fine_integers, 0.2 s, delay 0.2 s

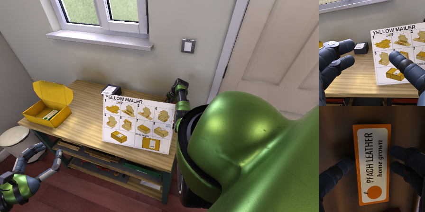R 492 -787 29, -11 -23 -97, -92 -35 19, 48, tips 0 -34 145, 12 31 146, -12 32 146. L 542 -46 336, 47 -88 2, -85 -46 -26, 45, tips 0 32 146, 12 -30 147, -12 -30 147. Base. Head -52 42. Camera 85 -67 782, 46 -59 -67, -79 -62 0
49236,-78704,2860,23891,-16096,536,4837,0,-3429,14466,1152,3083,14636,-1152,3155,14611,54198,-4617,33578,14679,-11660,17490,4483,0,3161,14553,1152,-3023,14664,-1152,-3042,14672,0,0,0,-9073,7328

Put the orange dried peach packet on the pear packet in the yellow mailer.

48702,-78913,2766,23703,-17073,942,5275,0,-3614,14512,1152,3581,14656,-1151,3540,14660,54212,-4657,33580,14680,-11661,17490,4526,0,3198,14513,1152,-3054,14699,-1151,-3056,14692,0,0,0,-9073,7328
